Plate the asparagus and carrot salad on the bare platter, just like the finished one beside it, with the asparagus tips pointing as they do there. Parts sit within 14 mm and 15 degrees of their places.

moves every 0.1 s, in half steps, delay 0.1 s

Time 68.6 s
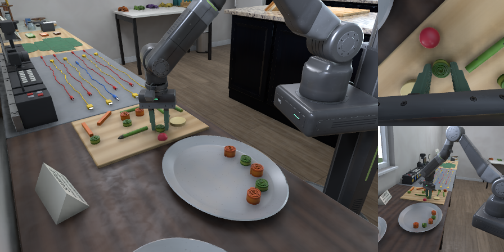C529 R479609442500600500400500503032e535476441

hold
hold
R502486500500500500497
R502464500
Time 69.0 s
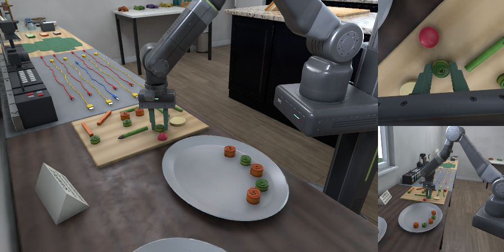C529 R478608442500600500400500503029e536476442

R513444493500496500500
R526434483500490500500
R546440469500484500500
R565460457500484500500
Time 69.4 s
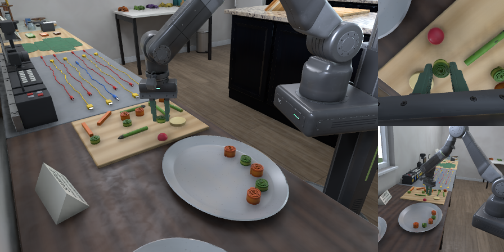C529 R482596440500600500400500497029e545466441

R576478446500484500500
R579490442500484500500
R581496444500484500500
R581502444500484500500
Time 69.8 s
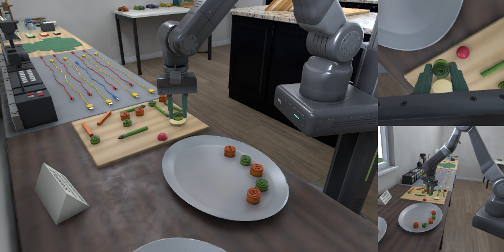C529 R499592428500600500401500485029e556459435

R578512446500484500500
R576524448500486498500
R563538457498486498500
R541552472498486500500
